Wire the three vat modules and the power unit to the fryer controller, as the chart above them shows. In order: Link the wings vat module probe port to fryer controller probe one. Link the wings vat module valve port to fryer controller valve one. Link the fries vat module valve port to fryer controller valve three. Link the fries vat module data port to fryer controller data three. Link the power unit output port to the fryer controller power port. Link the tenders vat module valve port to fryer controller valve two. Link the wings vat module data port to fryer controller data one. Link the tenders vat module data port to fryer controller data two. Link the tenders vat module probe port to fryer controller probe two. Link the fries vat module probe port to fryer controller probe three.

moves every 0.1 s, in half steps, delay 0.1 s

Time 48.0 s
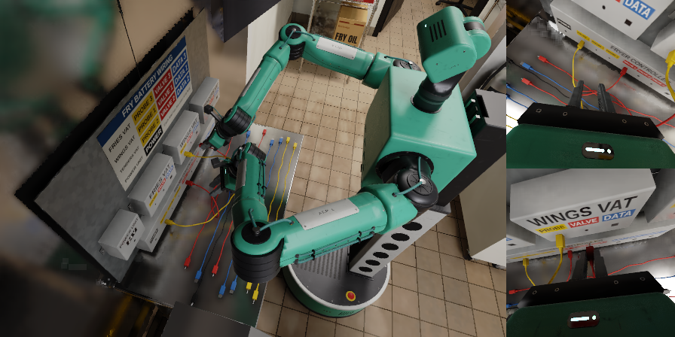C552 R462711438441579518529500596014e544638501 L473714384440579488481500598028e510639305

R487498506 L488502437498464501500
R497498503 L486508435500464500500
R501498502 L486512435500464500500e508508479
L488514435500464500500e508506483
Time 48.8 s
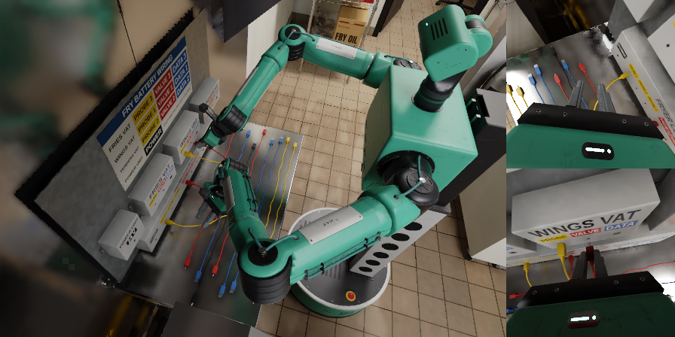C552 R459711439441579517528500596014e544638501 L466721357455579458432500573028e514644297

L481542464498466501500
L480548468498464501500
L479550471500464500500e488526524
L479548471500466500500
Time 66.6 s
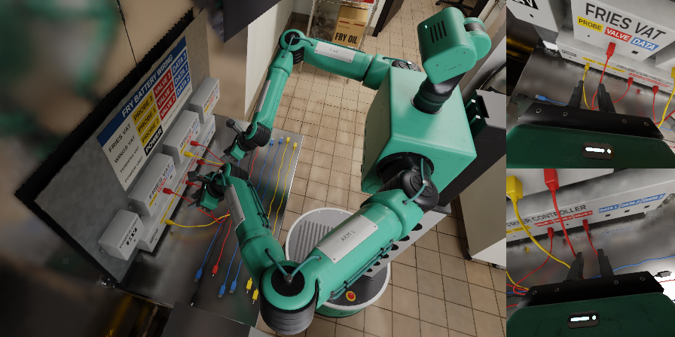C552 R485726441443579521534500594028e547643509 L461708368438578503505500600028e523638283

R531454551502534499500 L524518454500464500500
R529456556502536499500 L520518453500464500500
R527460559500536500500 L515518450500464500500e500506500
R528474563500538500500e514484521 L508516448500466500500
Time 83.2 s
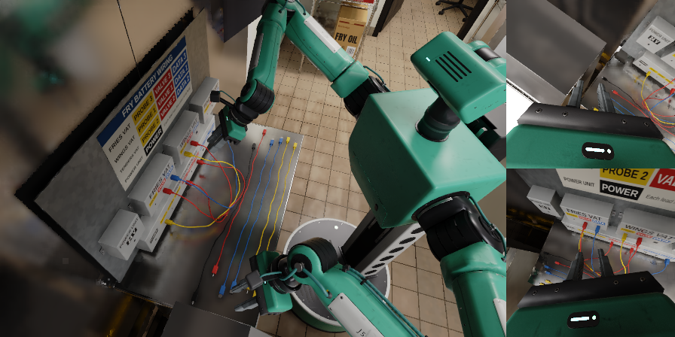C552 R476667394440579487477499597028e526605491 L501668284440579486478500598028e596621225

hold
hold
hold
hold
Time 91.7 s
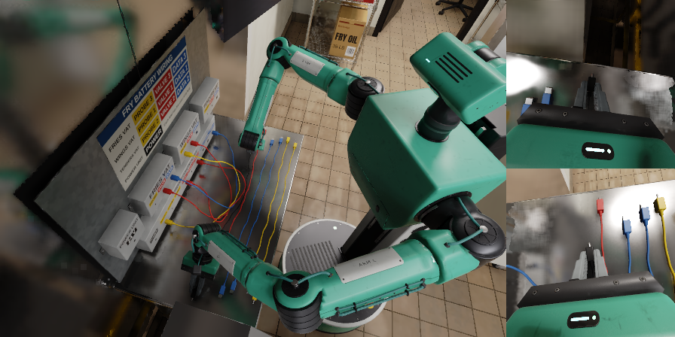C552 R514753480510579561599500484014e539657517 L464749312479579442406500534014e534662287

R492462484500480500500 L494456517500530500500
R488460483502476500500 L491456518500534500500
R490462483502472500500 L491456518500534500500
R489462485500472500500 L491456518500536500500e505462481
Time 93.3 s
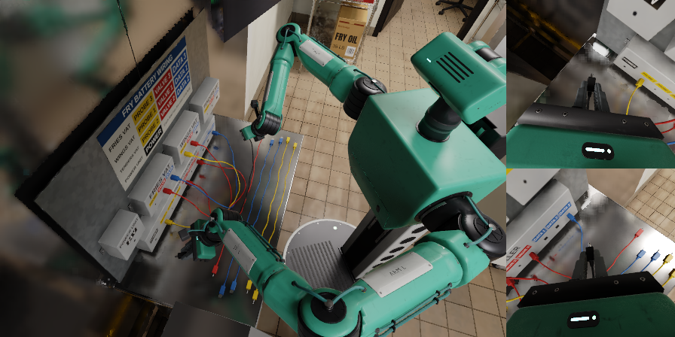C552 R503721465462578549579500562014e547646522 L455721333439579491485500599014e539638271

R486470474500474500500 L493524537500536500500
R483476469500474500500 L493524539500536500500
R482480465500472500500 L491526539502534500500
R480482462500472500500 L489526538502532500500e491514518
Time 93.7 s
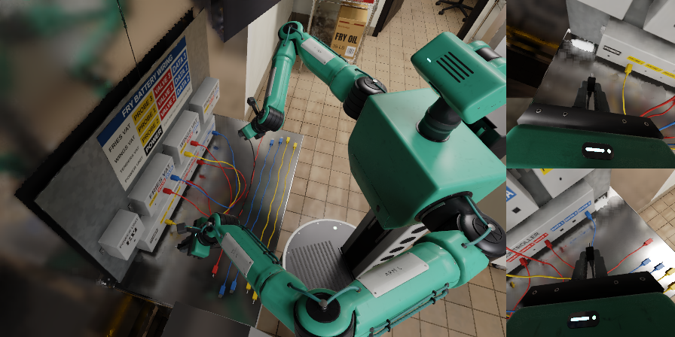C552 R499715458453579540564500577014e547645523 L453727342439579508512500599014e538642273

R480484462500472500500 L484530533502528500500
R480484462500472500500 L473534526500520500500
R481484460500472502500 L464538522500510500500
R481484460500472502500e488488491 L455542518
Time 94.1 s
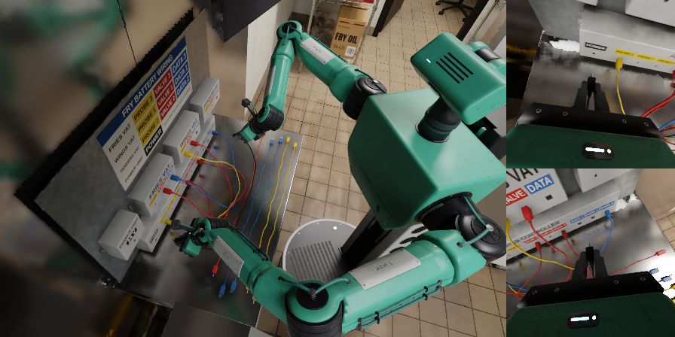C552 R494712450445579529546500589014e545644521 L446735348441579517527500596014e535648280

R484486465500474500500e489484493 L453544515
R487492470500478500500e491492494 L455540514500500502500
R490498475500482500500 L462532511
R494502484500488500500 L474524506
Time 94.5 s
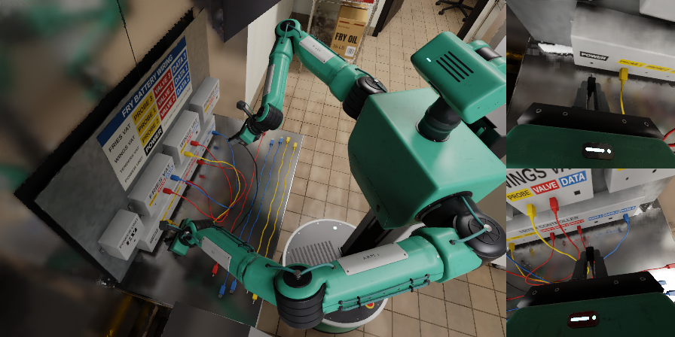C552 R490711444441579519530500595014e543642520 L436744352441579517528500596014e532657291

L487510503
R503500497 L498502500
hold
hold
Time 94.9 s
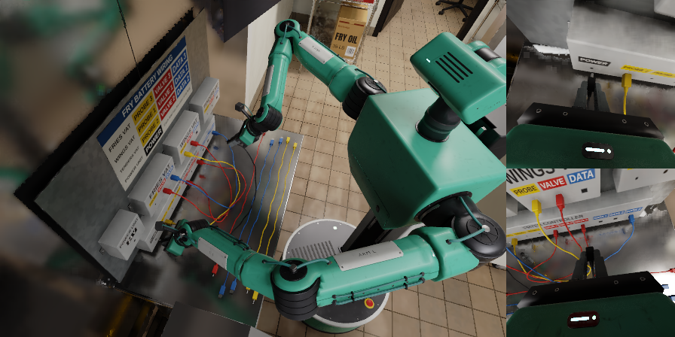C552 R490712443441579517528500596014e543642520 L433745352441579517528500596014e532659293

hold
L500498498
L497496497
L495496497498500500500
L493496496
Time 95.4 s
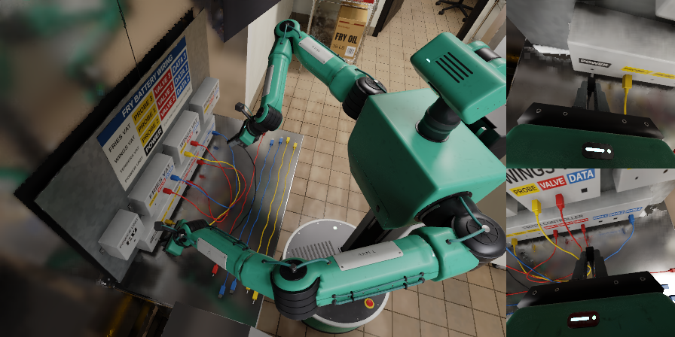C552 R490712443441579518528500596014e543642520 L432745352441579517528501596014e531659294

L492496500
L494498501
L494498501
L492498500
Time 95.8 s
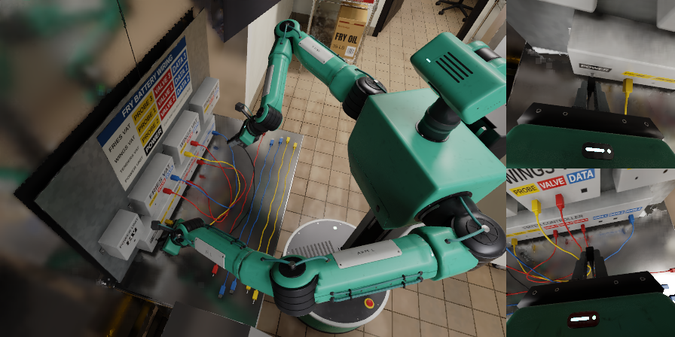C552 R490712443441579518528500596014e543642520 L431745352441579517528501596014e531661296

L489498502
L487498503
L485498503
L481498502
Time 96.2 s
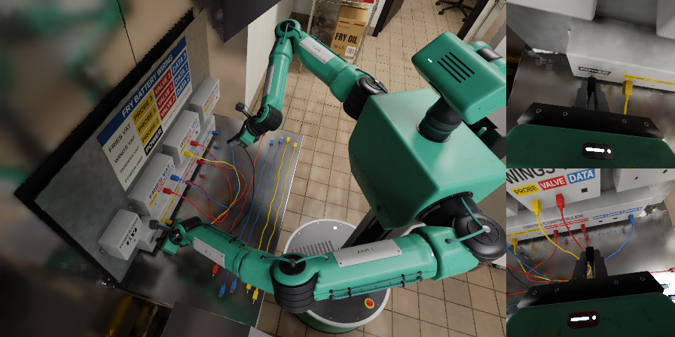C552 R490711442441579518528500596014e543642520 L430745352442580516528501596014e531662298

L481498502
L502500499500500500500
L500498498500500502500
hold
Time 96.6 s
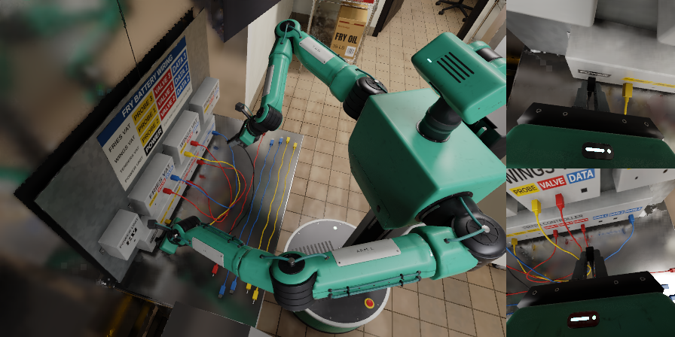C552 R490712443441579518528500596014e543642520 L429745353442580516528501596014e531662298

hold
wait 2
L500498498
L503496497501500502500
L507496496
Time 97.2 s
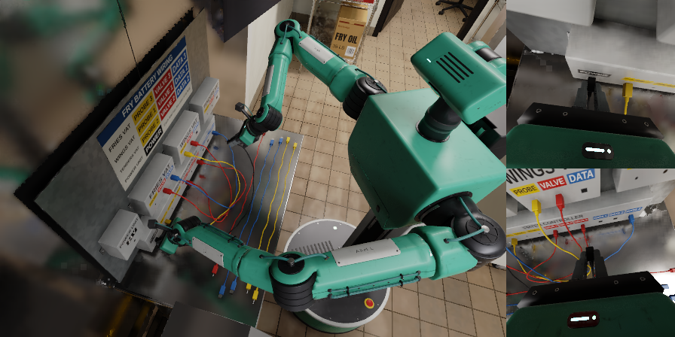C552 R490712443441579518528500596014e543642520 L429745353442580516528501596014e531662297

hold
hold
L504496499
hold
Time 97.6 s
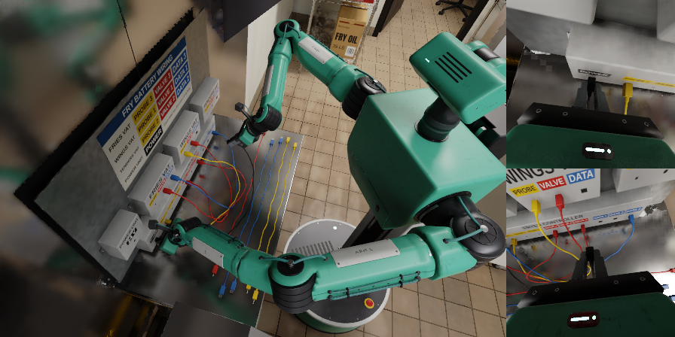C552 R490712443441579518528500596014e543642520 L429745353441579517528501596014e531662297

hold
hold
L504498499
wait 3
L504496499500500500514
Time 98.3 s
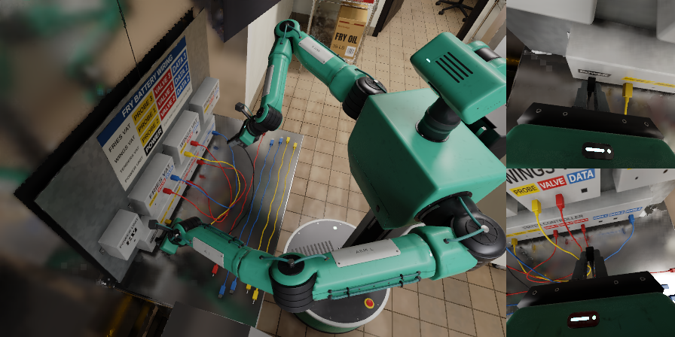C552 R490712443441579518528500596014e543642520 L429745353441579516528501596014e531662297

hold
hold
L507494496
L516488492
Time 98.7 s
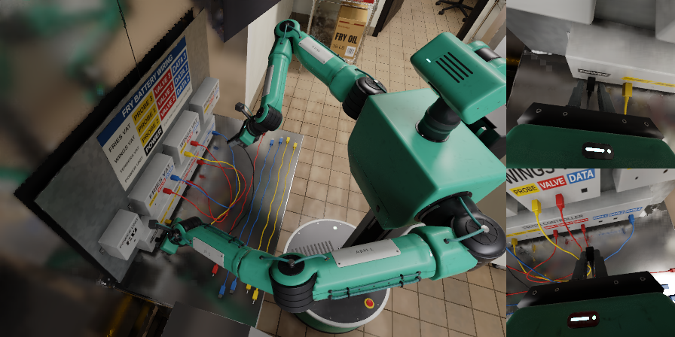C552 R490712443441579518528500596014e543642520 L429745353441579516528501596028e531662297

L532476487
L547464485
L562452480e512446441
L576444475e516440436
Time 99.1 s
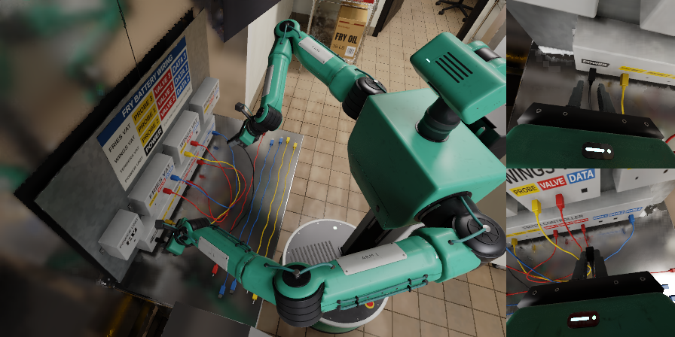C552 R490712443441579518528500596014e543642520 L438738349441579516528501596028e533652286

R500498490 L580438474e525440430
R496498474 L579432472e529444433
R487498452 L564424472e528442445
R481496427 L543414473e527440457
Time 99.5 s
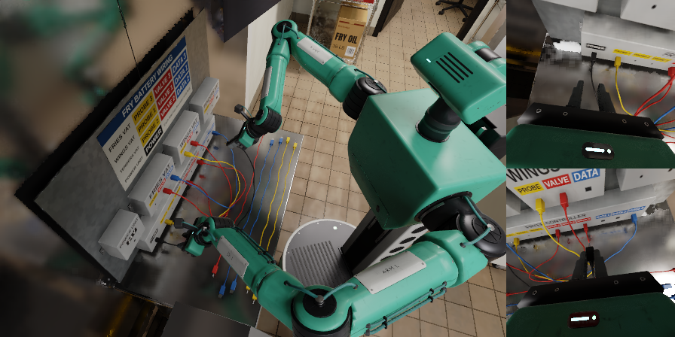C552 R488712437441579518528500596014e536641515 L455723344441579516528501596028e539639271

R477498408 L525406473e526436467
R473498399 L512398474e527434476
R472496394 L506392475e528434480
R472496394 L506392475498500500500
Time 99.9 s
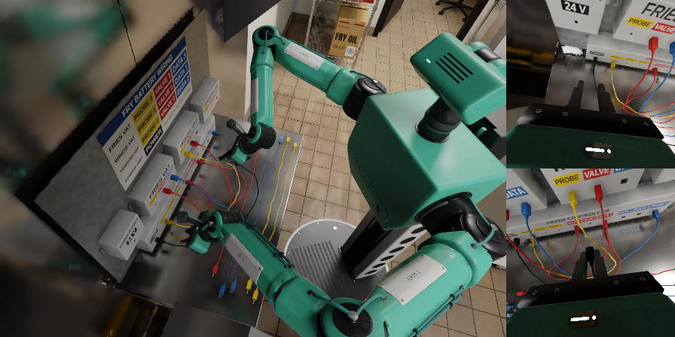C552 R482712416441579518529500596014e517638494 L458702339441579517528500596028e546624264

R474498397 L506392475
R472498396 L507394473e532452479
R472498394 L502402466e532460479
R472498394 L497414452e533472473
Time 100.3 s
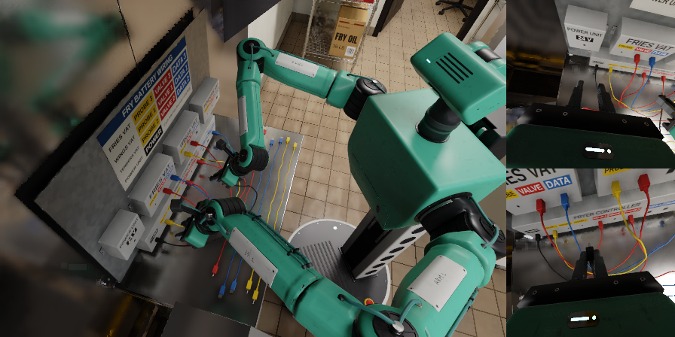C552 R476712396441579518529499596014e507639477 L459681334441579516528501596028e551615260

R472498396 L494434433e533488467
R472496396 L490450415e532502460
R472496396 L486460406e533510459
R472496396 L484466404e527514463
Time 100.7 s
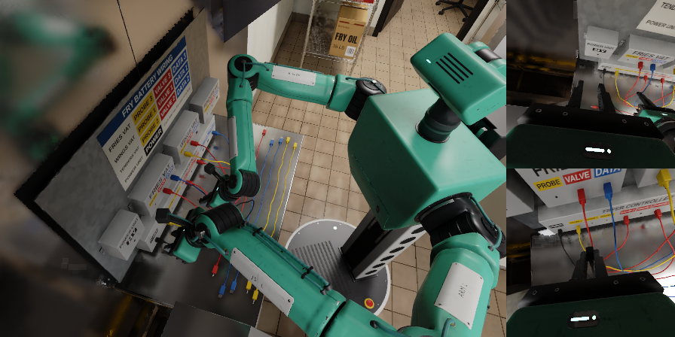C552 R468712370441579518529499596014e500640448 L457667315441579517528501596028e562611250

R469498400 L487472417
R466498403 L490480440
R459498414 L494488466
R450498428 L499492487
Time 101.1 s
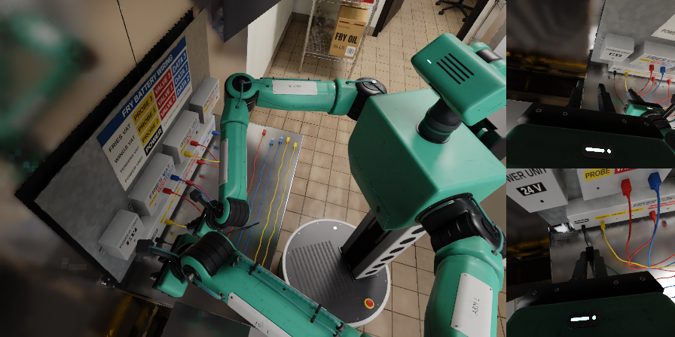C552 R461712350441579518529499596014e499642432 L454663301441579517528500596028e566614245

R440498440 L502496499
R434496451
R432496467
R432498482 L501498504
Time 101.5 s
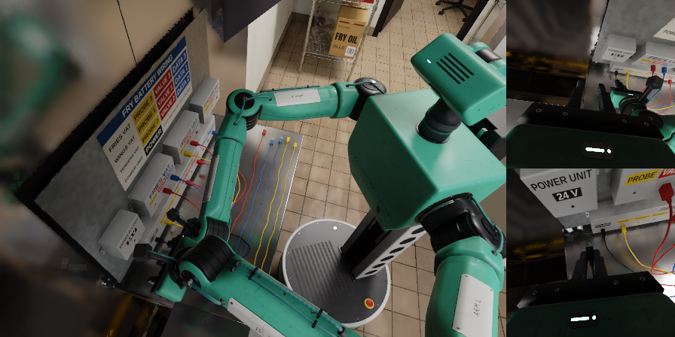C552 R446712336441579518529499596014e501645414 L454662300441579517528500596028e566614244

R435498499
R439496512
R453496517
R467496517
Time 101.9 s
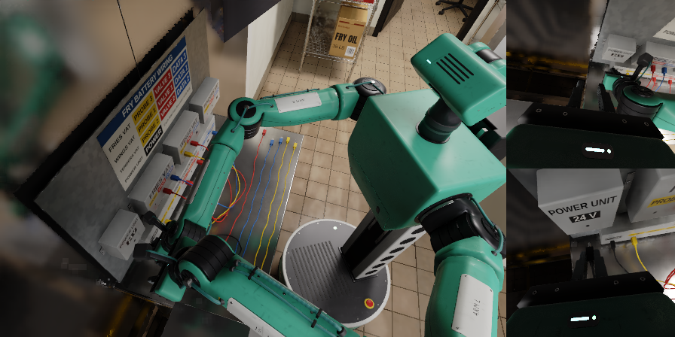C552 R433712336441579518529499596014e502647410 L454662300441579517528501596028e566614244

R481496512
hold
hold
hold
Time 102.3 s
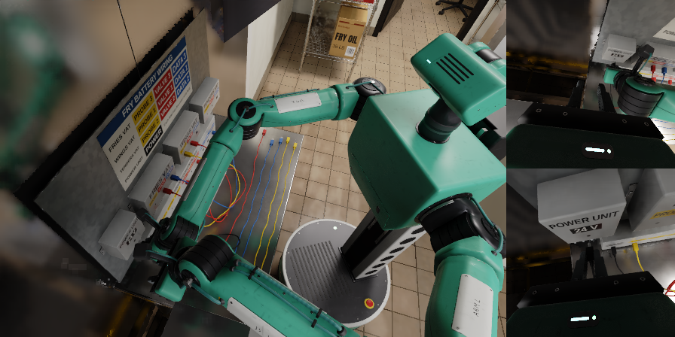C552 R431712337441578518528500596014e502647410 L454662300441579517528500596028e566614244

hold
hold
R502498507 L502498507
hold
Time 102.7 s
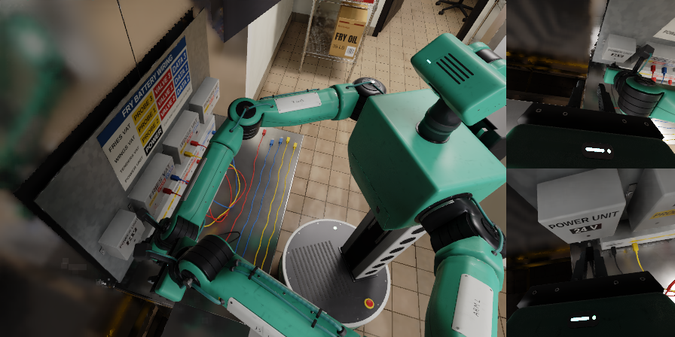C552 R431712337441578518528500596014e502647410 L454662300441579517528500596028e566614244

hold
hold
hold
hold
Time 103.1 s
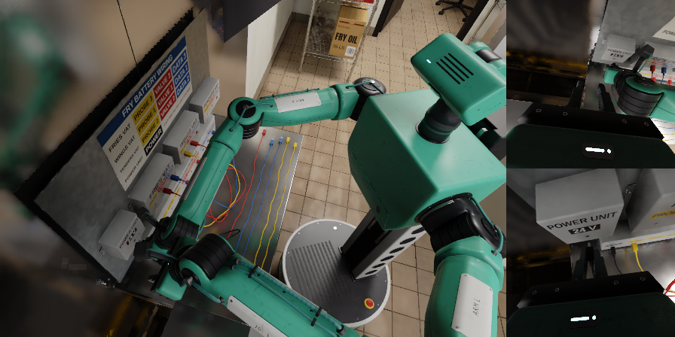C552 R431712338441578518528500596014e502647411 L454662300441579517528500596028e566614245

R501498504 L501498504
R497496505
R493496504
R493496504500498498500
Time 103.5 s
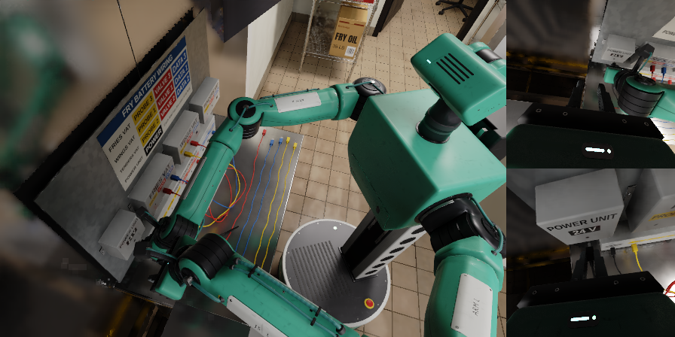C552 R429711338441578518528500596014e502647410 L454662301441579517528501596028e566614245

R495498505
R492498506
R492498506
R493498504
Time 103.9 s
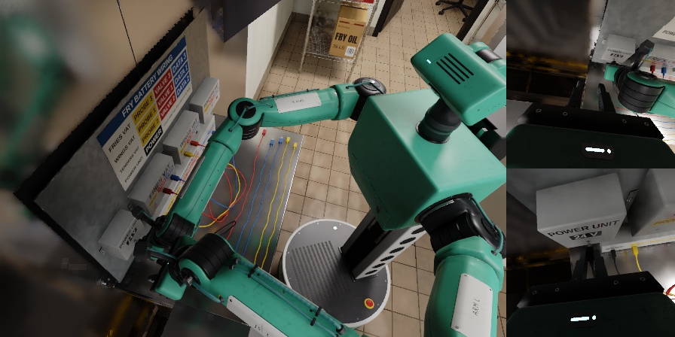C552 R427712339441579518528499596014e502648410 L454663301441579517528500596028e566614245

R493498504
R492498506
R490498508
R487498509 L501498502
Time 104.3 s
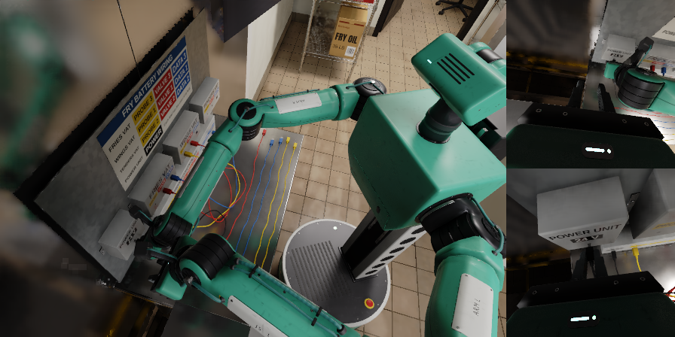C552 R427711339442579518528499596014e502648410 L454662301441579517528501596028e566614245

R486498509
R483498510
R481498510
hold
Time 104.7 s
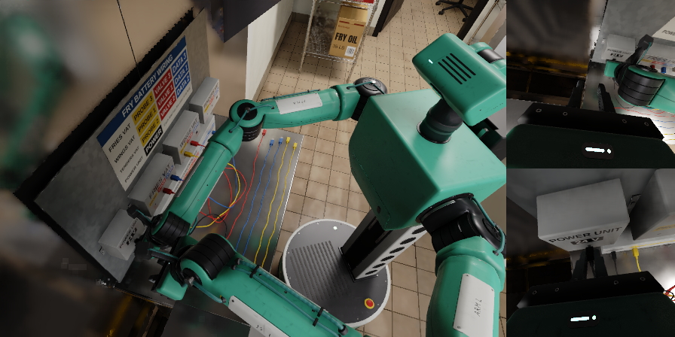C552 R425711339442580518528499596014e503649409 L455662300441579517528501596028e566614245

R486498509499500504500
hold
hold
R497498505
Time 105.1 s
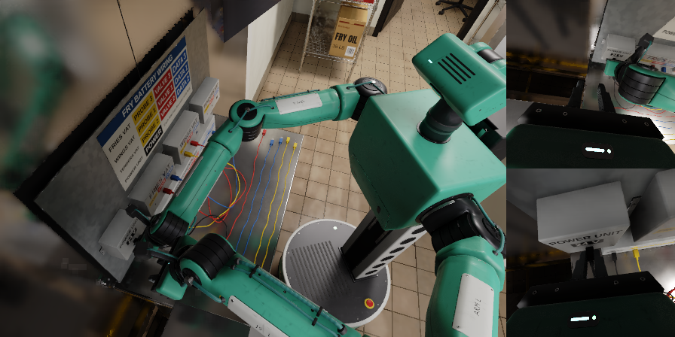C552 R425711339442580517527499596014e503649409 L454662301441579517528501596028e566614245

R503498503
R506498501
hold
hold
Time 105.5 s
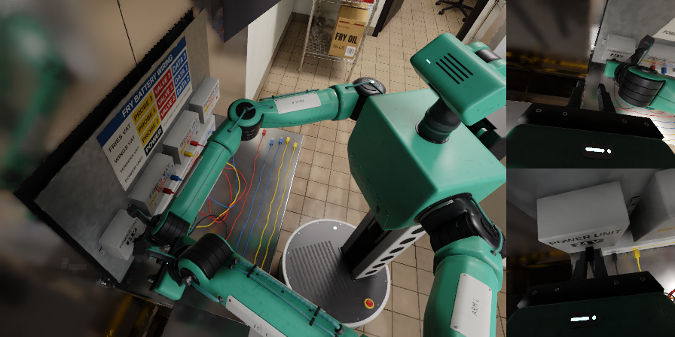C552 R425712339441579517528500596014e502648410 L454663301441579517528500596028e566614245

R503496503500500500514
hold
hold
R503498503
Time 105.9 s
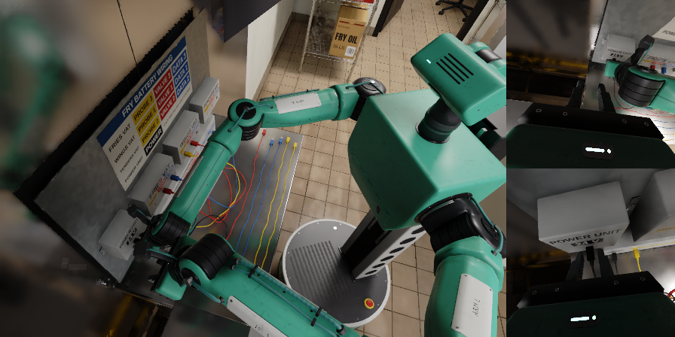C552 R425711339441579517528499596028e502648410 L454662301441579517528500596028e566614245

hold
R508494502
R515490499
R528484494
R546480490
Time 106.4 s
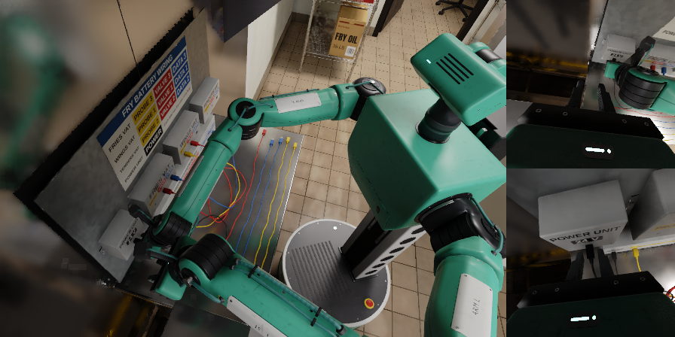C552 R427711339441579517527499596028e502647410 L454662301441579517528500596028e566614245

R563480486
R579480486
R589482491
R591482497
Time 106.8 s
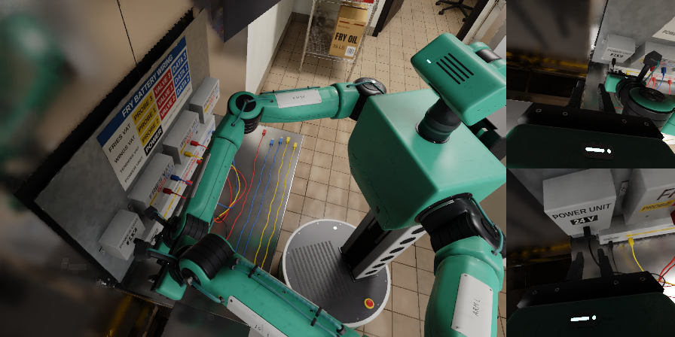C552 R442706335441579517527500596028e502642414 L454662301441579517528500596028e566614245

R588484503
R579484507
R558488508
R537492507
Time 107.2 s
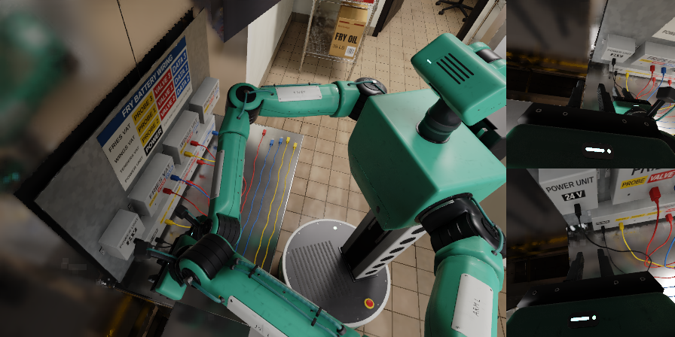C552 R458703335441579517527500596028e501639416 L454662301441579517528500596028e566614245

R519496505
hold
hold
B500499499
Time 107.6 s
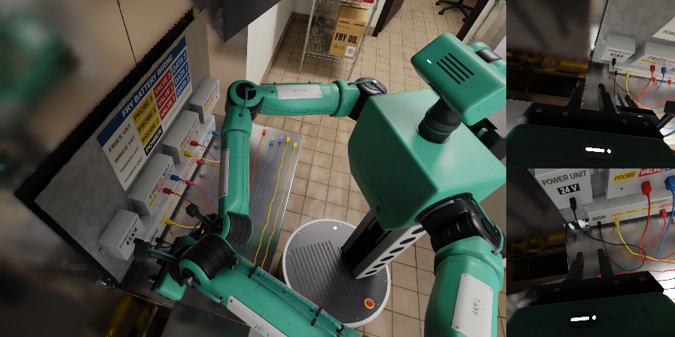C552 R463702336441579517528500596028e501638417 L454662301441579517528500596028e566614245

B497492492
B491480480
R502496511 B485467468
B480457457
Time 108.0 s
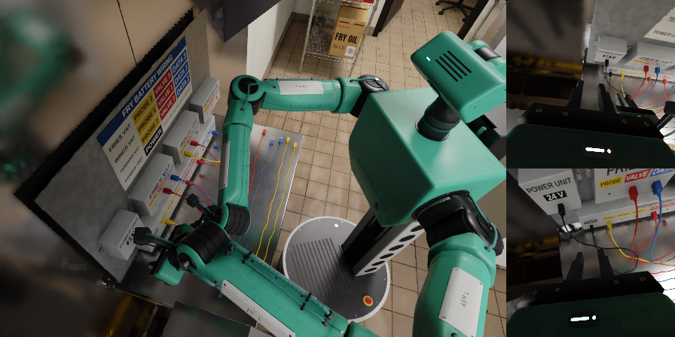C552 R462703353442579521533499594028e505637434 L451663318442579520533500594028e560614258

B477450450
B477449450
B478453453
B481461460
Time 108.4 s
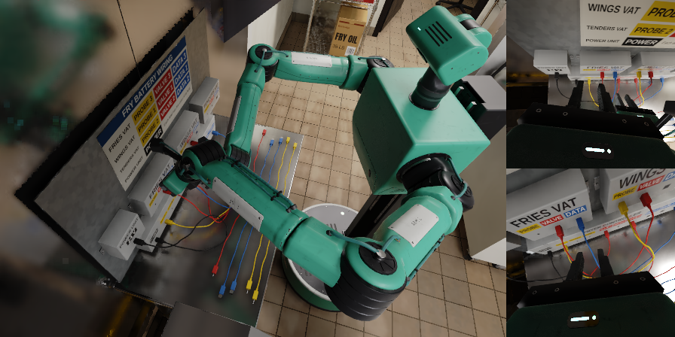C552 R466702404446579529547500588028e520637475 L450662372446579528547501588028e548614293

B487472471
B494485484
hold
hold
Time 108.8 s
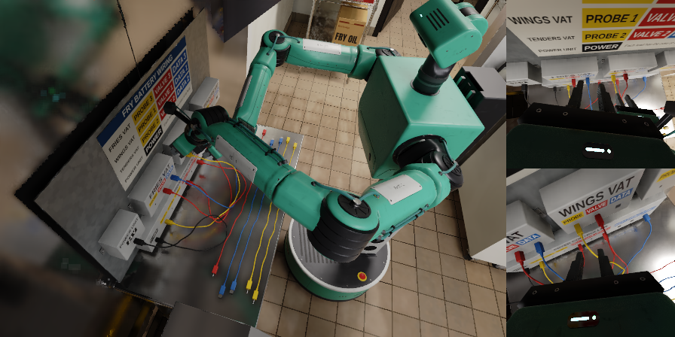C552 R469702422448579532552500586028e527638489 L451662390447579531552501585028e544614306

hold
hold
hold
hold
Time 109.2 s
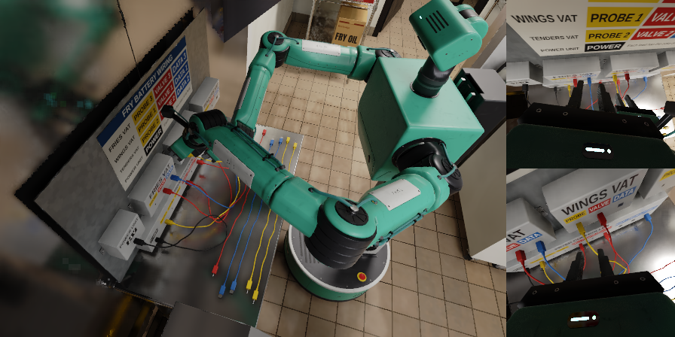C552 R469702421448579532552500586028e527637489 L451662389447579531552501585028e544614306

hold
hold
hold
R504498504 L504498502
